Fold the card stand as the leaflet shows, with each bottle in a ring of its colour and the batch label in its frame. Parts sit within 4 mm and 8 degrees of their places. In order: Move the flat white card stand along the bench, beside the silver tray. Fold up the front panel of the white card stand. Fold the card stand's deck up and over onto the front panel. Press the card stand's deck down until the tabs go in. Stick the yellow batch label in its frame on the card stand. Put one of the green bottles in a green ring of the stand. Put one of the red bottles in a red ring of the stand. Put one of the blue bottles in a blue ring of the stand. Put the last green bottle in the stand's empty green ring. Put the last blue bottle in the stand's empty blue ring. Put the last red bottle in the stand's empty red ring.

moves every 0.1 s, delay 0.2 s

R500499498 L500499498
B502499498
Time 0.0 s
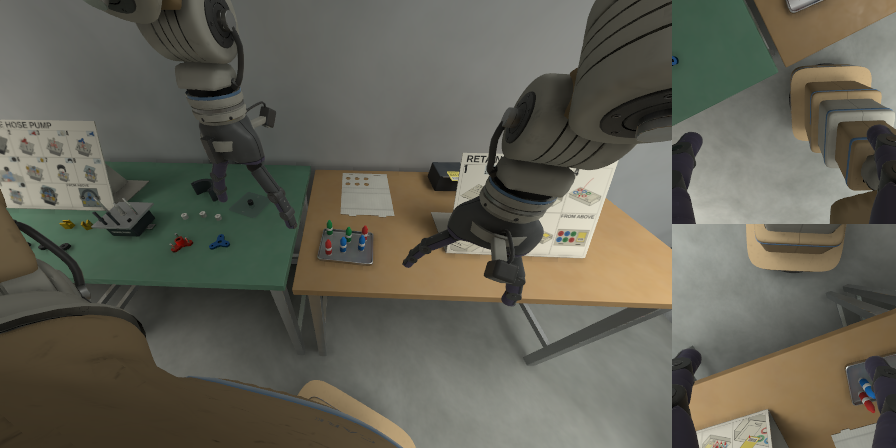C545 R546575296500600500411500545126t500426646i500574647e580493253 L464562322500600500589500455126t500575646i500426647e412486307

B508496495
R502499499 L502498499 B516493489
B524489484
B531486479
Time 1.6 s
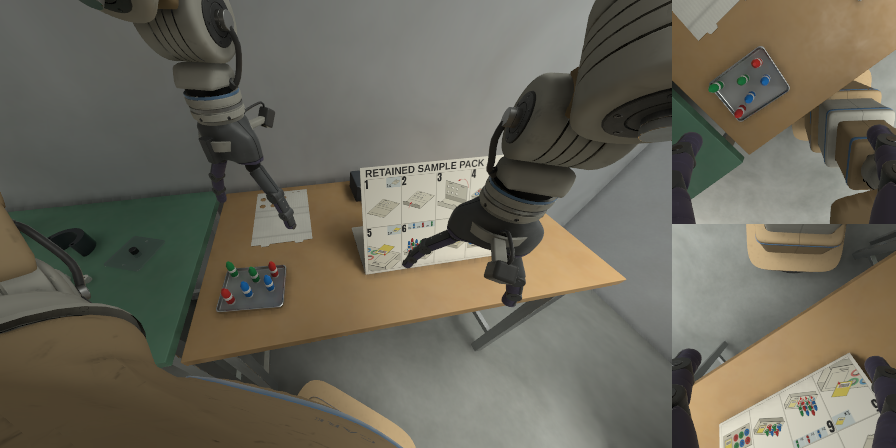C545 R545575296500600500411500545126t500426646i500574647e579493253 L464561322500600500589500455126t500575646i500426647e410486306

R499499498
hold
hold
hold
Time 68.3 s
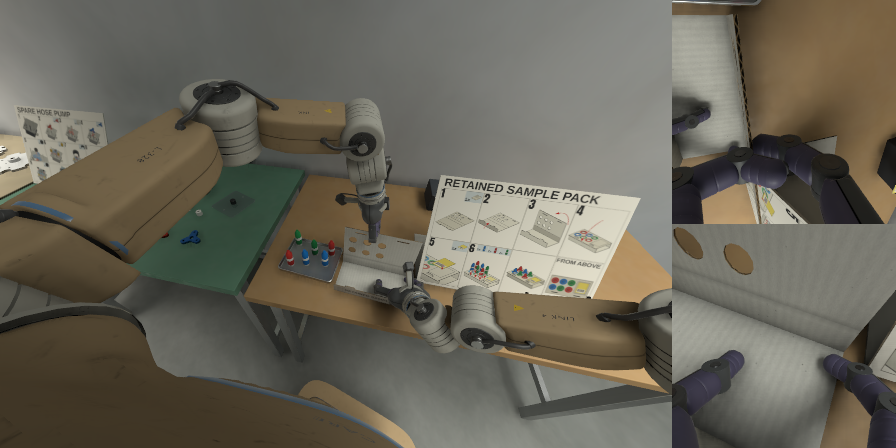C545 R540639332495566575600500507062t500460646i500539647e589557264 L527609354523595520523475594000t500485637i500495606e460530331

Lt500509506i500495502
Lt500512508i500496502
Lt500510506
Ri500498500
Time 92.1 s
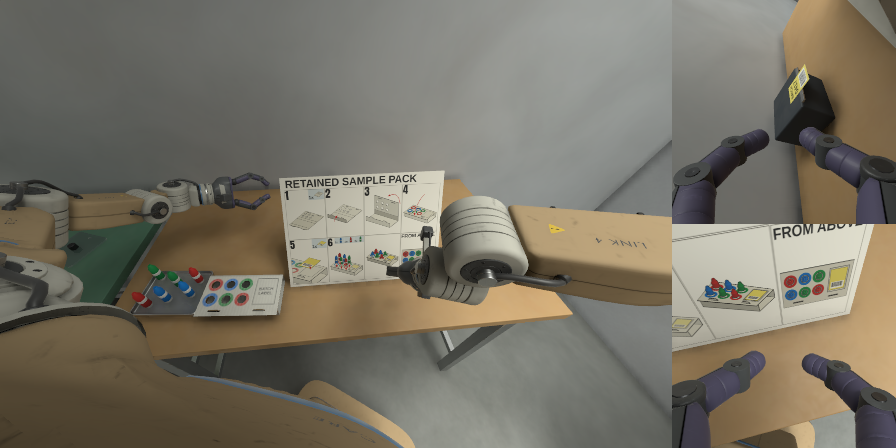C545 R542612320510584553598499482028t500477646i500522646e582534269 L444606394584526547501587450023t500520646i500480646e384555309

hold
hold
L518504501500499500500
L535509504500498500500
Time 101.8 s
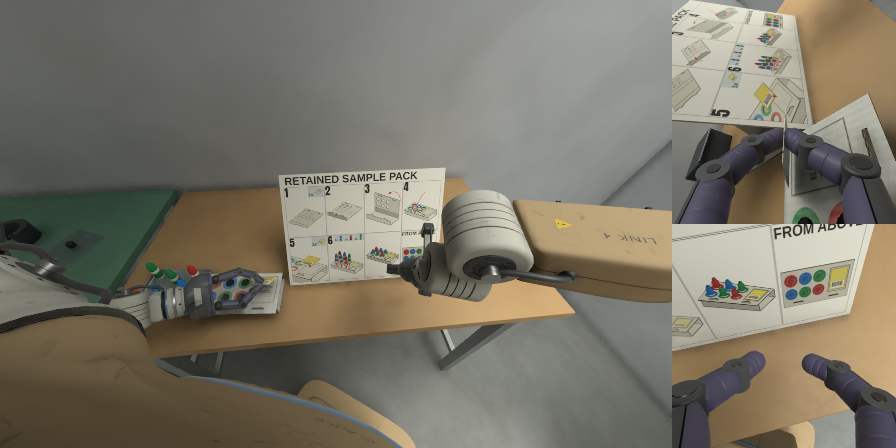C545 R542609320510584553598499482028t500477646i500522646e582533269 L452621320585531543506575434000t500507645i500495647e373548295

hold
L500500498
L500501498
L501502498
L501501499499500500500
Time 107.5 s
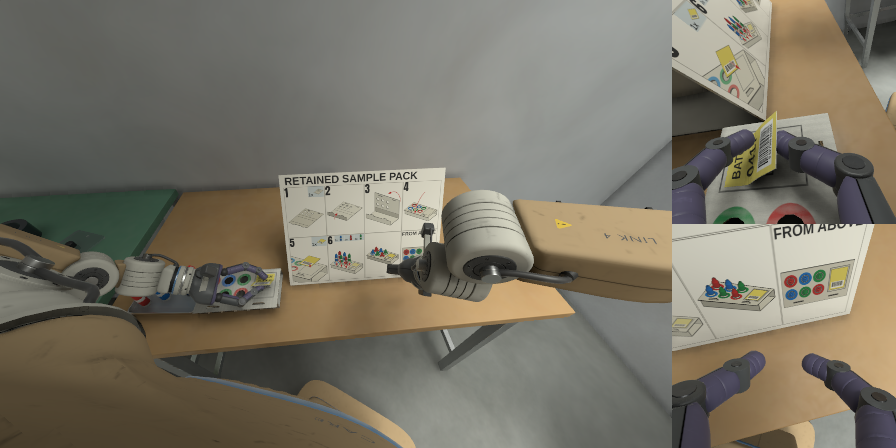C545 R542609320510584553598499482028t500477646i500522646e582533269 L452626320585550515507517402014t500499643i500469647e372539295

Lt500514504
Lt500509500
Lt500501498
Lt500494496
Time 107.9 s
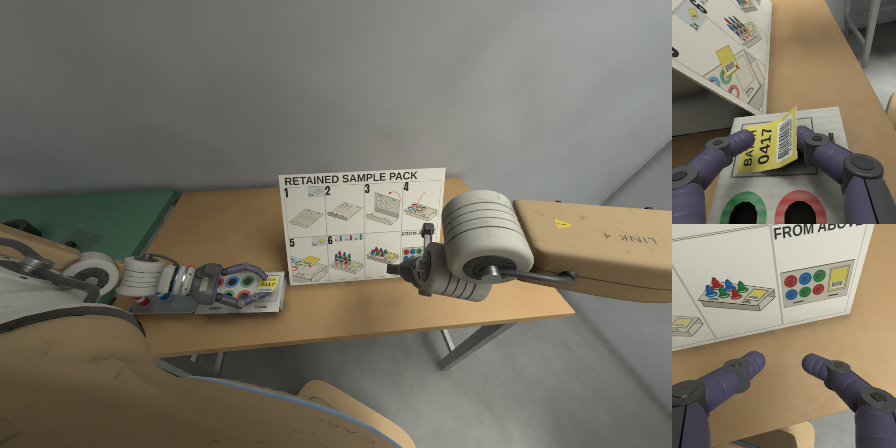C545 R542609320510584553598499482028t500477646i500522646e582533269 L452626320585550515507517402032t500517650i500469647e372539295

Lt500484494
Lt500485494
Lt500488496
Lt500492499
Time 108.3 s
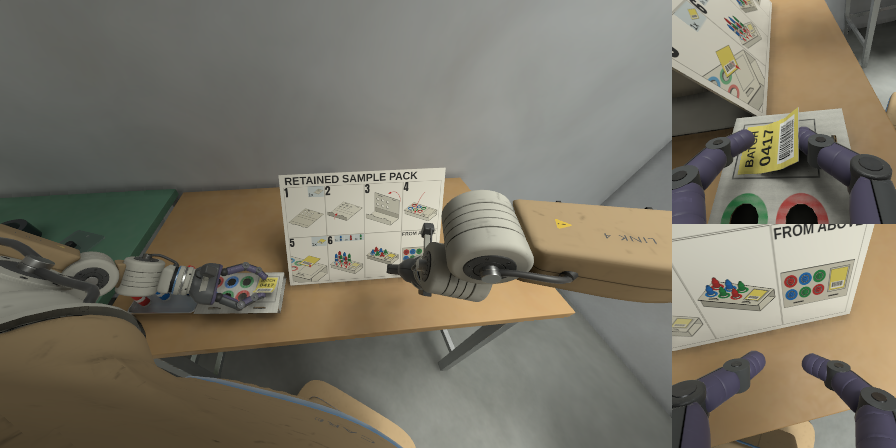C545 R542609320510584553598499482028t500477646i500522646e582533269 L452626320585550515507517402024t500509645i500469647e372539295

Lt500497502
Lt500502503
Lt500511505
Lt500516505
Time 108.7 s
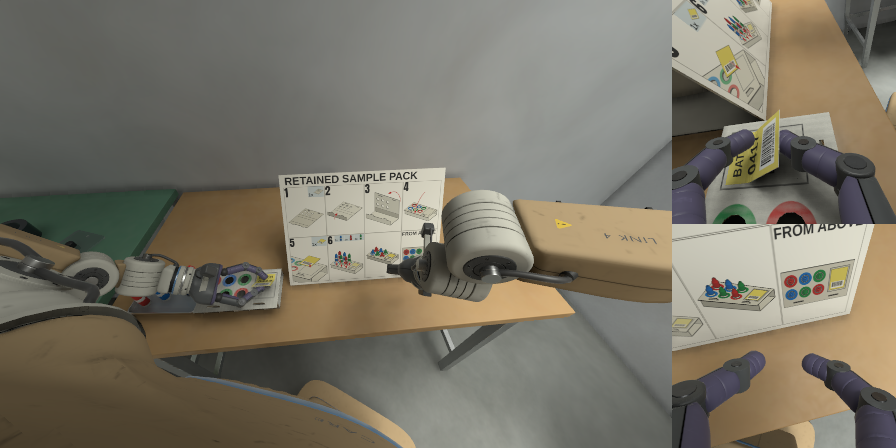C545 R542609320510584553598499482028t500477646i500522646e582533269 L452626320585550515507517402015t500500643i500469647e372539295

Lt500514504
L500499499495500500500t500511502
L500500499488500499500t500503499
L500500500483500499500t500496497
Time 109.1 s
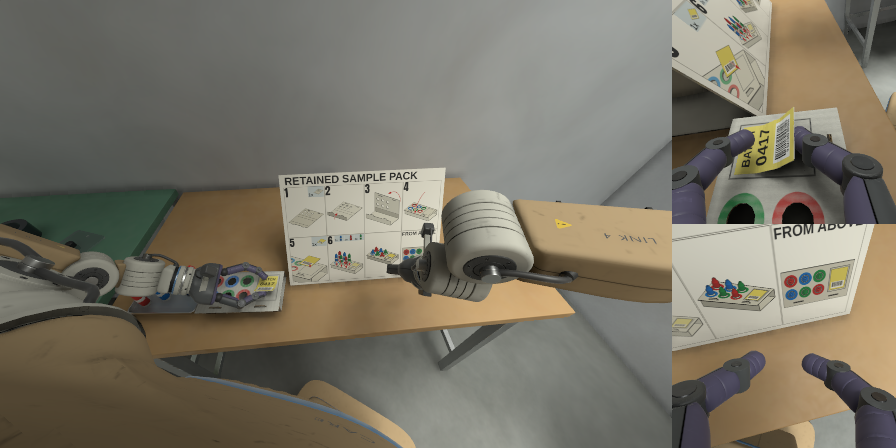C545 R542609320510584553598499482028t500477646i500522646e582533269 L452626320585551515507517402030t500515649i500469647e372538295

L500501500481500499500t500488495
L500501500481500499500t500484493
L501500499483500499500t500487495
L501500499485500499500t500490497
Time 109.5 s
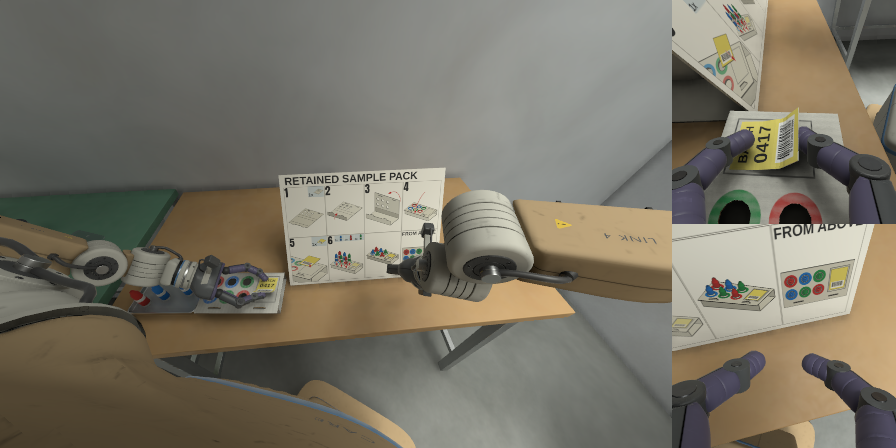C545 R542609320510584553598499482028t500477646i500522646e582533269 L452627320586551504507495400028t500513646i500469647e373539296

L500501498487501499500t500497502
L500501498491501500500t500501503i500499501
L500502497t500509505i500498502
Lt500517506i500497502
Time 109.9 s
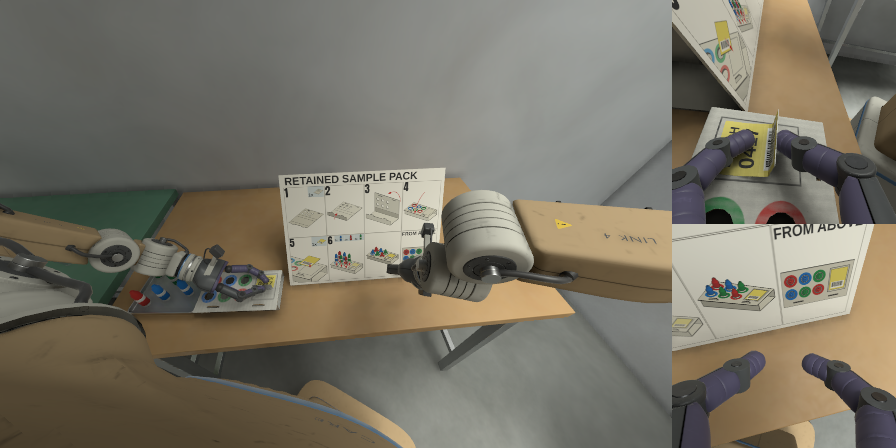C545 R542609320510584553598499482028t500477646i500522646e582533269 L452627320587549492506473404014t500499643i500469647e373542297

Lt500516506i500495502
Lt500514504i500492502
Lt500506500i500496500
Lt500505498i500493500
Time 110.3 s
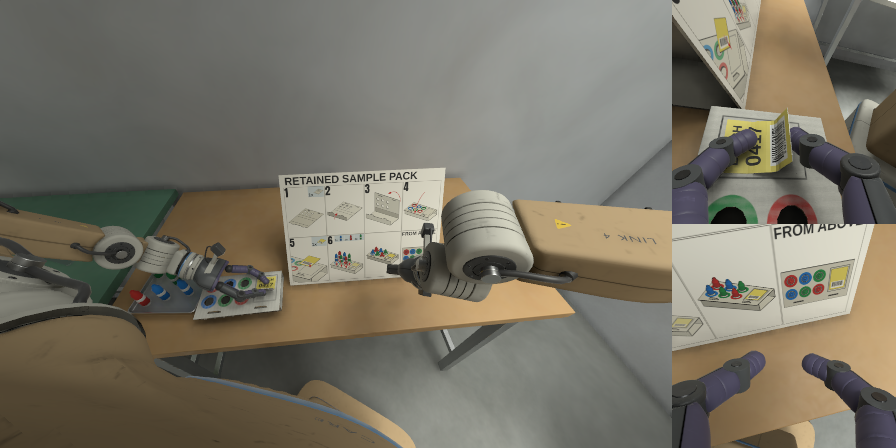C545 R542609320510584553598499482028t500477646i500522646e582533269 L452627320587549491506471404026t500513649i500471648e374542298

Lt500505498i500490500
Lt500508499i500487500
Lt500510500i500484501
Lt500511500i500481501
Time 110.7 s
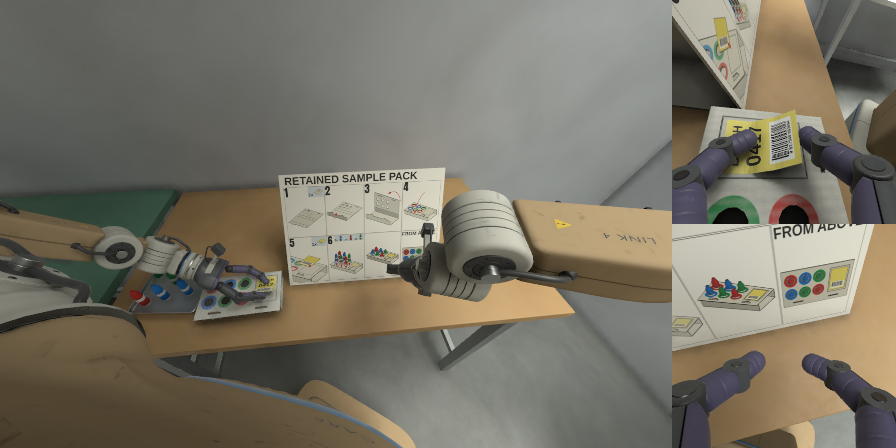C545 R542609320510584553598499482028t500477646i500522646e582533269 L452627320587549491506471404034t500521647i500470647e374543298

Lt500511500i500483502
Lt500511500
Li500485502
Li500486502
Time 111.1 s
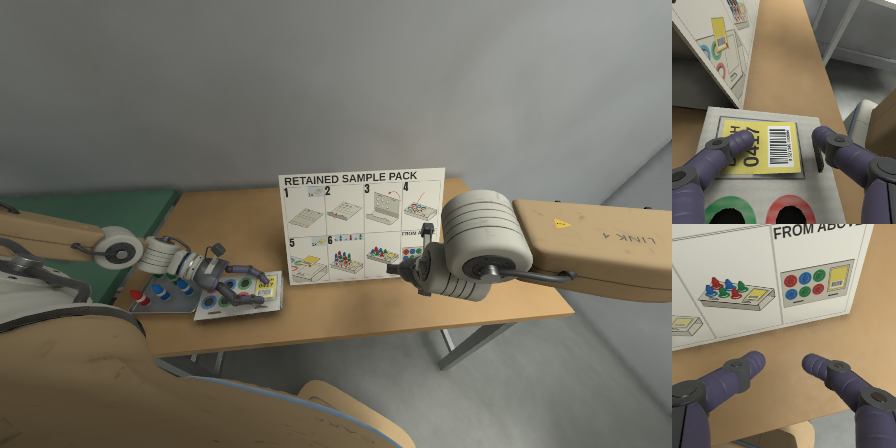C545 R542609320510584553598499482028t500477646i500522646e582533269 L452627320587549491506471405049t500534647i500468647e374543298

hold
Li500487502
hold
Lt500496499i500504500
L500497499500499501500t500488499i500513500
L500492498501499501500t500487499i500513500
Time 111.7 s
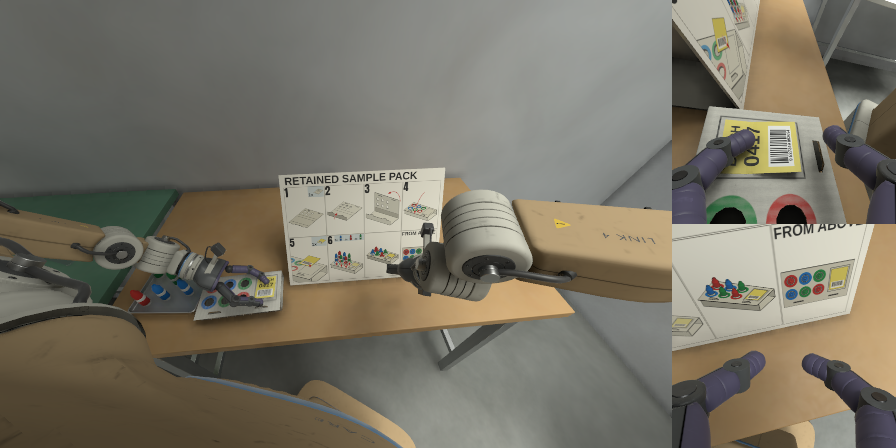C545 R542609320510584553598499482028t500477646i500522646e582533269 L452627320587549491506471404054t500539647i500469647e374543298

L501491498504499502500t500487499i500513499
L501494499508499504500t500487499i500507499
L502497499509499505500t500498499
L502498499510499505500t500495498i500510496
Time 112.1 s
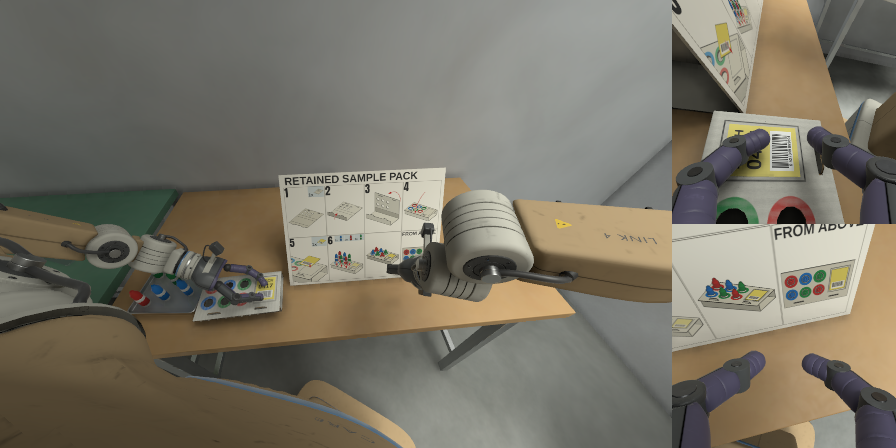C545 R542609320510584553598499482028t500477646i500522646e582533269 L452625320585552495508476403023t500523646i500483647e373539296

L502499499509499505500t500496500i500501500
L501500499509499505500t500497501
L501499500509499505500t500498501i500497502
L502499500510499505500t500499500i500502500
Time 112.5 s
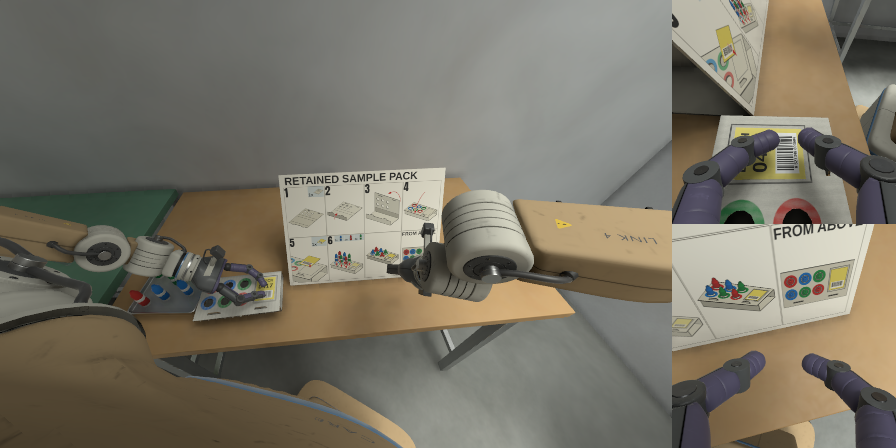C545 R542609320510584553598499482028t500477646i500522646e582533269 L453625320581558503511490401014t500518646i500487646e372536295

L502503499507500504500t500493497i500511496
L501507499t500499500i500502500
L500509499t500499501i500497501
L500510499
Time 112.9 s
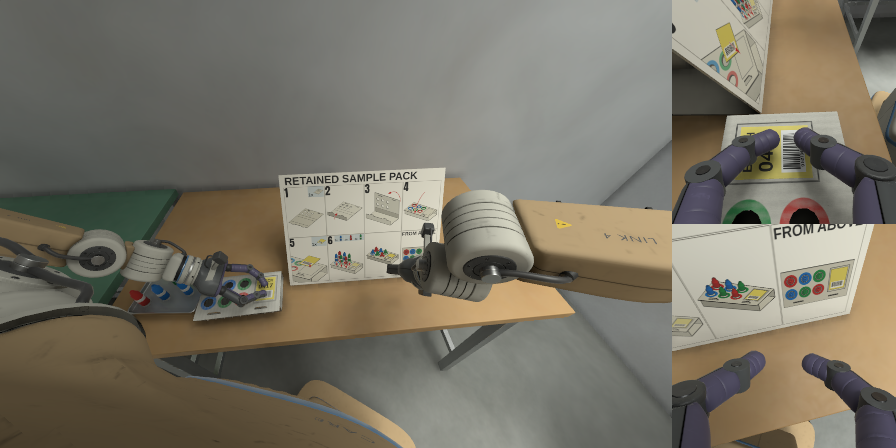C545 R542609320510584553598499482028t500477646i500522646e582533269 L453627321578562509512500401005t500514644i500492644e372536295

L500507498
L500504498
L500499499i500498501
L500491499
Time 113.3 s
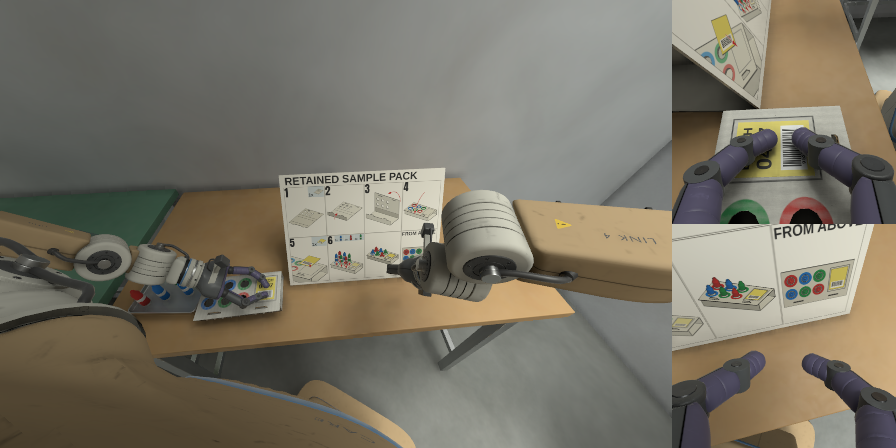C545 R542609320510584553598499482028t500477646i500522646e582533269 L453629321579561509511500401011t500514645i500487646e372538296

L500481499
L500472498
L501467498e495479486
L501465498e495477484
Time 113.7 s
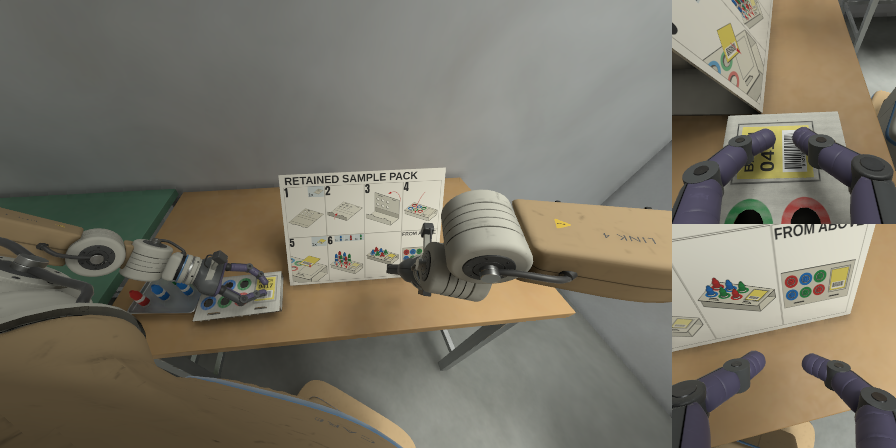C545 R542609320510585552598499482028t500477646i500522646e582533269 L453624321578562509512500401013t500515646i500486647e372535294

L501475499
L500489499
hold
hold
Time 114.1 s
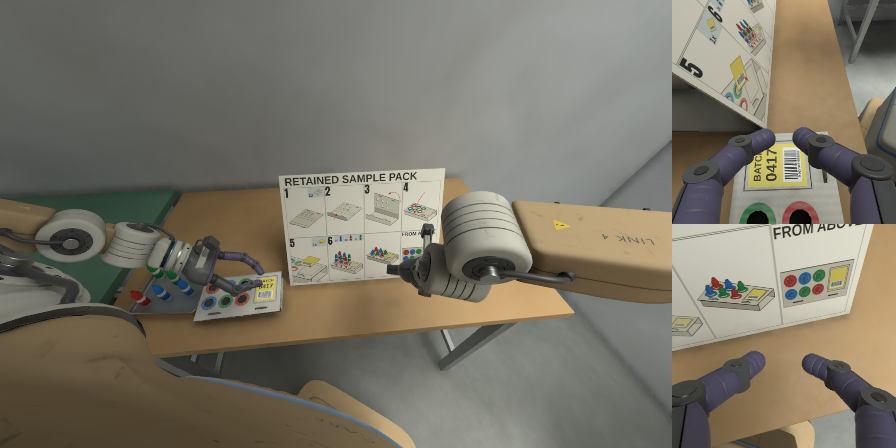C545 R542610320510584553598499482028t500477646i500522646e582533269 L453613321578562509512500401013t500515646i500485647e370526289

hold
L501498498 B496496497
B488488490
B477478481
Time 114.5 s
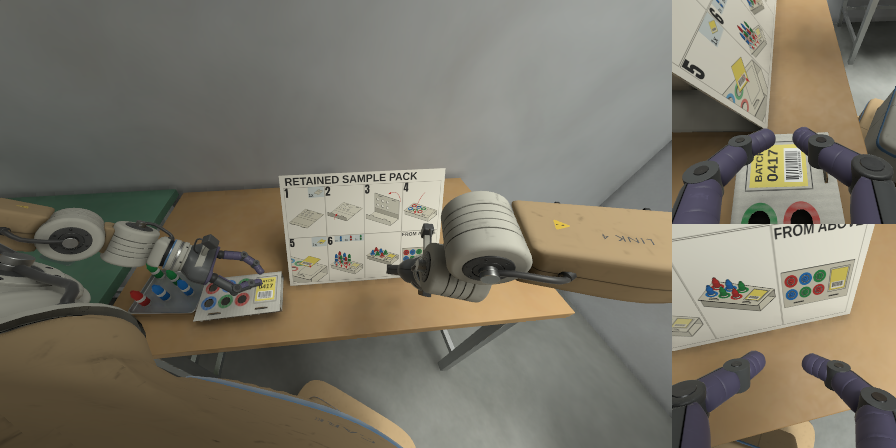C546 R542610320510585552598499482028t500477646i500522646e583533268 L453614321578562509512500401013t500515646i500485647e371526288

B467469473
B460463468
B456459465
B455458464
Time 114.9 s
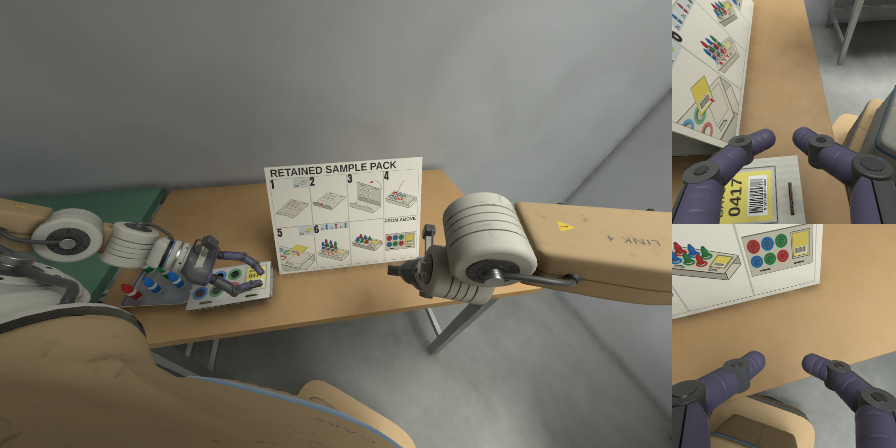C546 R543610319510584553598499482028t500477646i500522646e583533268 L453613320578562509512500401013t500515646i500485647e371526288

B456459464
B460463467
B466469473
B475476480
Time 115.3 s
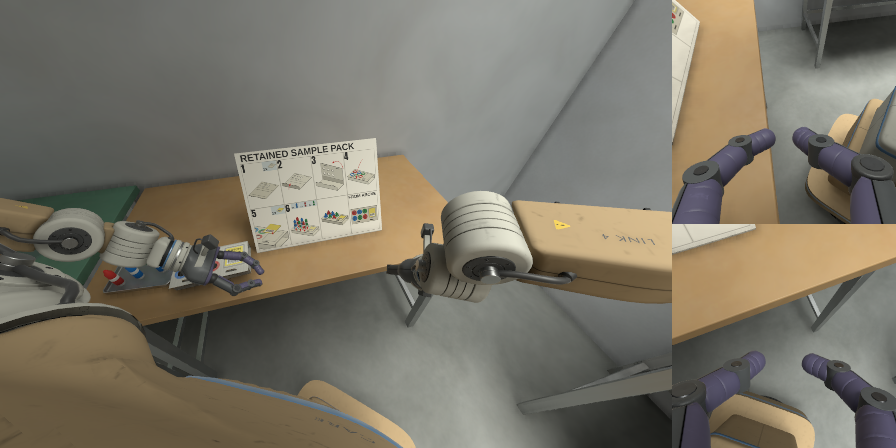C545 R542610320510584553598499482028t500477646i500522646e580533273 L453613321578562509512500401013t500515646i500485647e368526290

B485486488
hold
hold
hold
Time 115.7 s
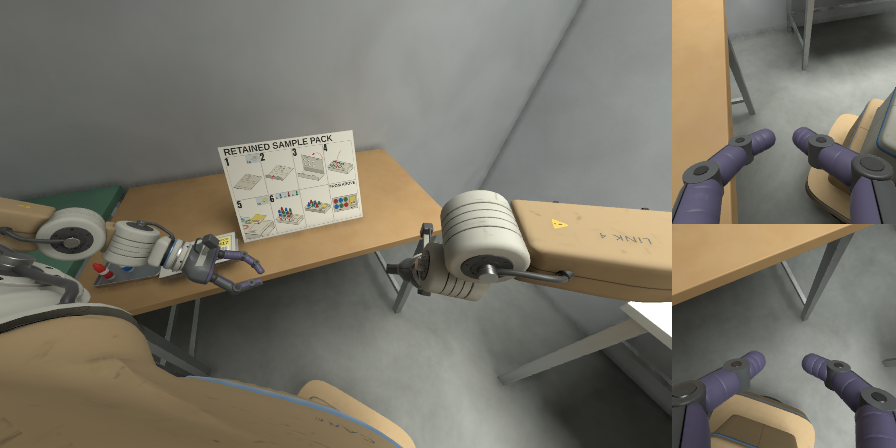C545 R542610321510584553598499482028t500477646i500522646e582533270 L453613322578562509512500401013t500515646i500485647e370526290

hold
hold
hold
hold
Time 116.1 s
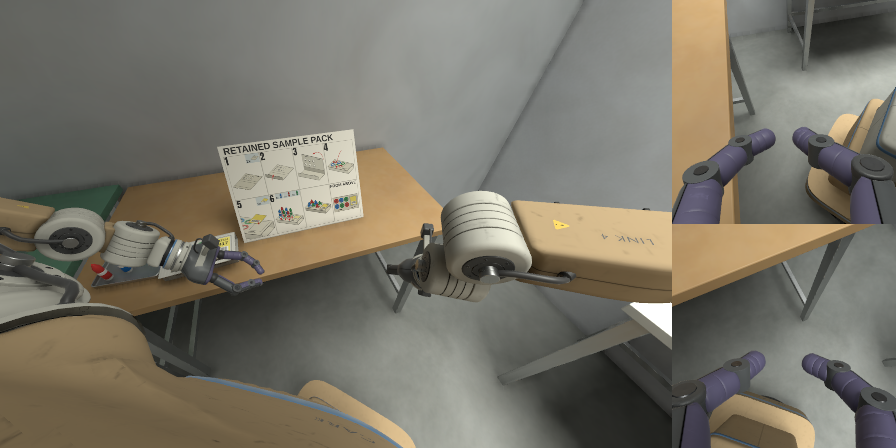C545 R542610320510584553598499482028t500477646i500522646e582533269 L453613321578562509512500401013t500515646i500485647e371526289

hold
hold
hold
hold
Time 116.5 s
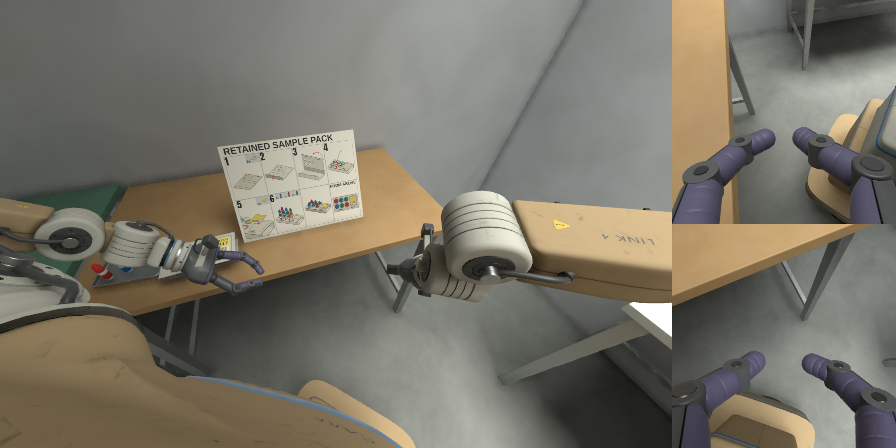C545 R542610320510584553598499482028t500477646i500522646e582533269 L453613321578562509512500401013t500515646i500485647e371526289

L500499499
L499499500502501501500
L497500502505503502500
L495501503508505503500
L493502505510507504500
L491502506513508505500
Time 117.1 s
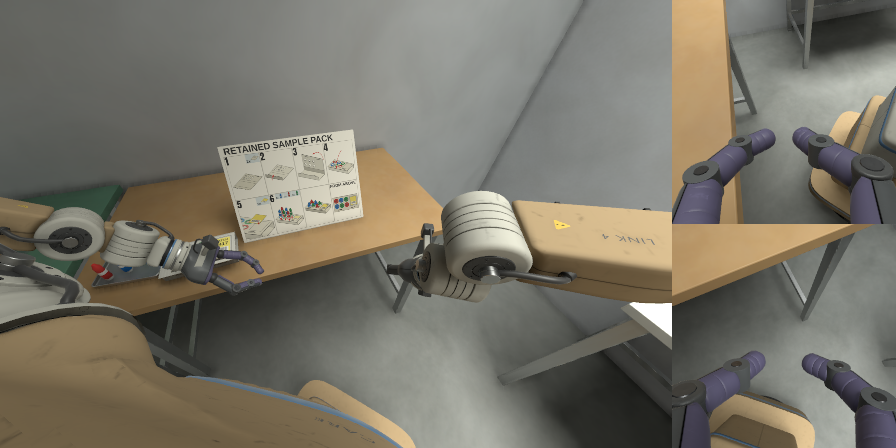C545 R542610320510584553598499482028t500477646i500522646e582533269 L452614321578562510510503401013t500515646i500485647e371526289

L489503508515510507500
L487504510517512508500e499503498
L485504511519514509500e499502498
L483503512521516510500e499501497
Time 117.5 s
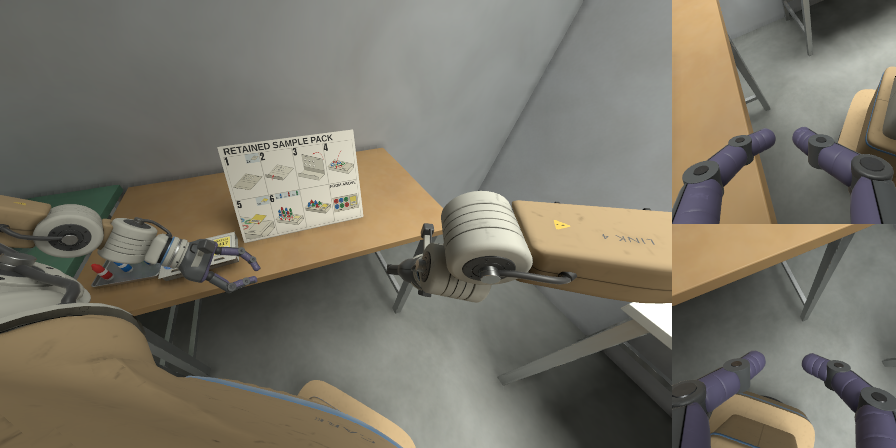C545 R542610320510584553598499482028t500477646i500522646e582533269 L448616325574567512495524403013t500515646i500485647e370526288

L480503513522517512500e500500498
L478503516523519513500e499500498
L476503517524521514500e499500498
L475502517525524516500e499501498
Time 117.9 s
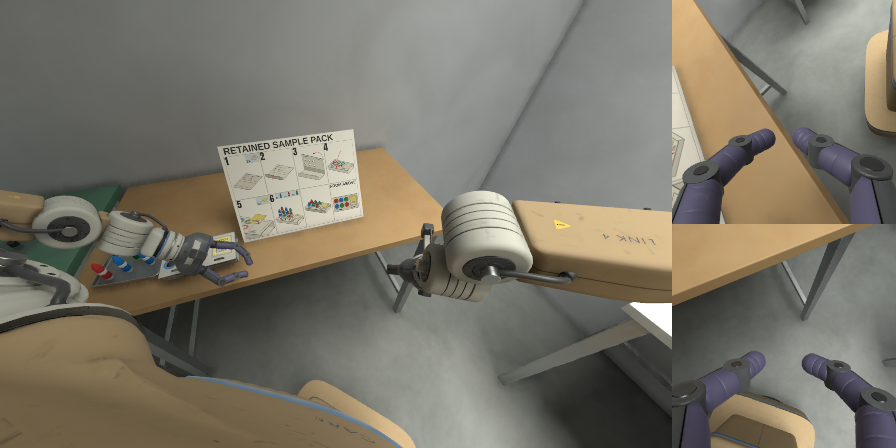C545 R542610320510584553598499482028t500477646i500522646e582533269 L440618331567573517468549419013t500515646i500485647e370525287

L473501517525525517500e499500497
L471500518525526518500e498500496
L469499518525528519500e498501496
L467497518524529521500e499500497
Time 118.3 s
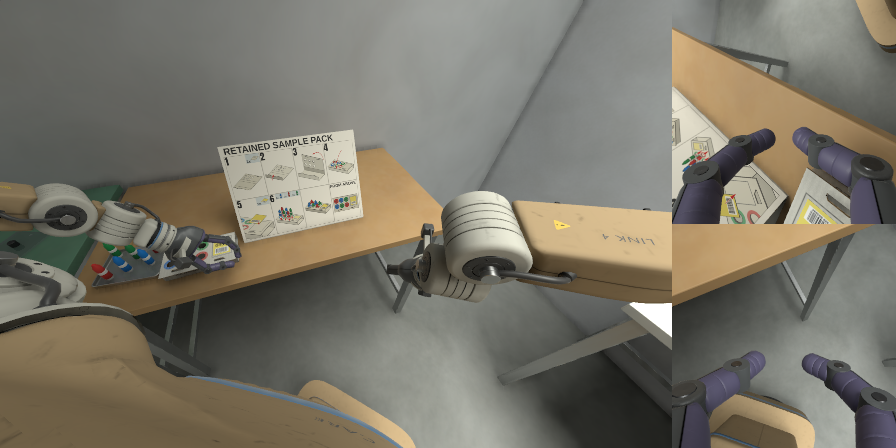C545 R542610320510584553598499482028t500477646i500522646e582533269 L429619339557579523433560457013t500515646i500485647e369525285

L466496517523530522500e499500497
L465495516522531523500e499500497
L463493515521533523500e499501497
L463492514519534524500e499501497
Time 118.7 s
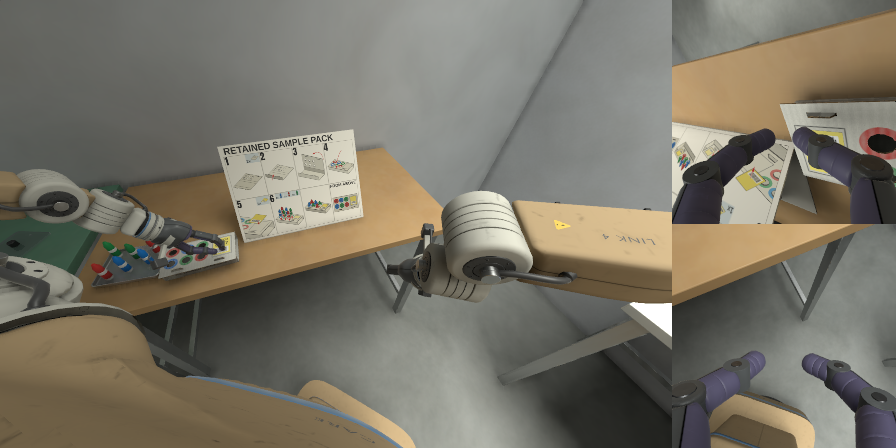C545 R542610320510584553598499482028t500477646i500522646e582533269 L414619348543585530410543510013t500515646i500485647e369524283

L463491512517534525500e499501497
L462490510516534526500e499502497
L462489508514534525500e498502495
L462488506511534525500e499503498
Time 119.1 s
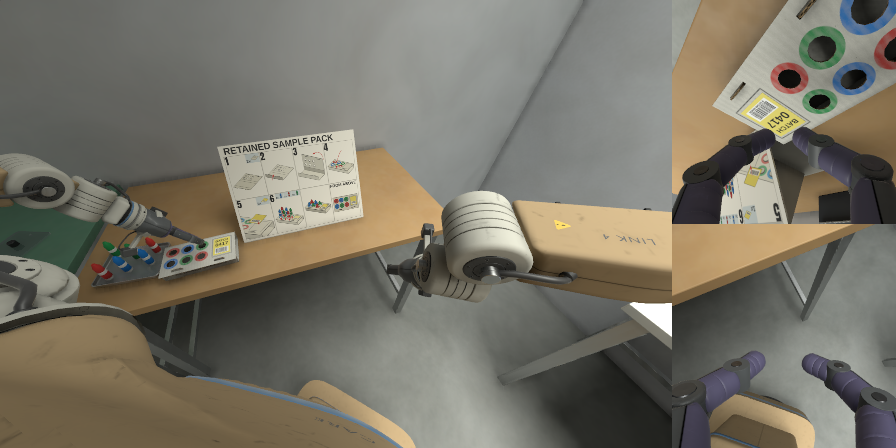C545 R543610320510584553598499482028t500477646i500522646e583533269 L400617353531588535416508554013t500515646i500485647e369524282

L464488504509534525500e499502498
L465488502508534525500e499502497
L466487500506533524500e499502497
L467487498504532523500e499502497
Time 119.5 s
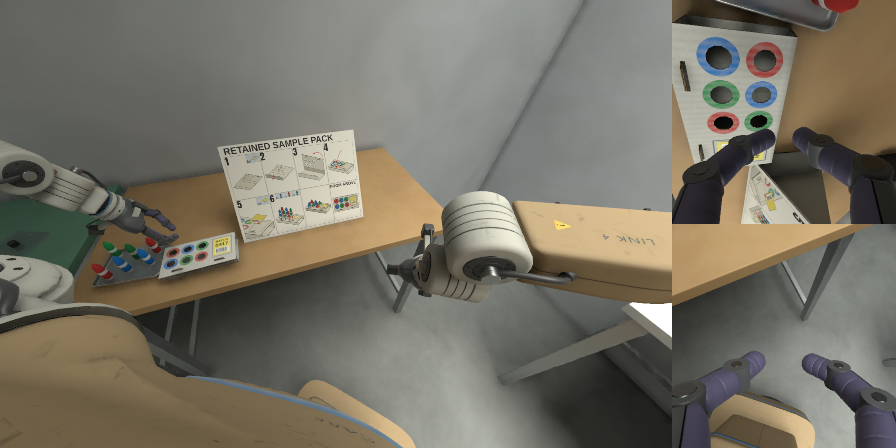C545 R543610320510584553598499482028t500477646i500522646e583533269 L382612357516591538462470587013t500515646i500485647e368525279

L468487497503532522500e499503498
L470489495501531521500e499503498
L472489493500529520500e499503498
L475490492499528518500e499503498
